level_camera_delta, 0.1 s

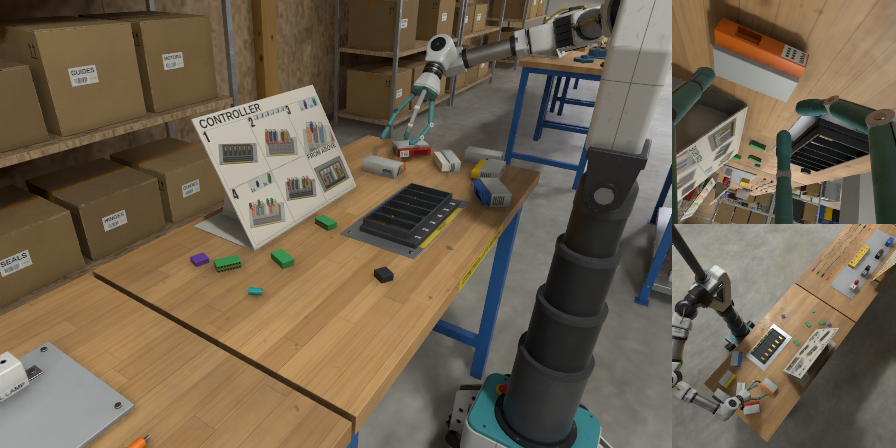R 215 432 1342, -37 77 -52, 75 -8 -65, 67, tips 0 -81 206, 17 10 200, -17 10 199. Base. Camera 1398, 1 48 88, 100 -2 0

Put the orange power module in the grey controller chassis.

R507507500496483508499t500500500i500500500m500500500 B500500500
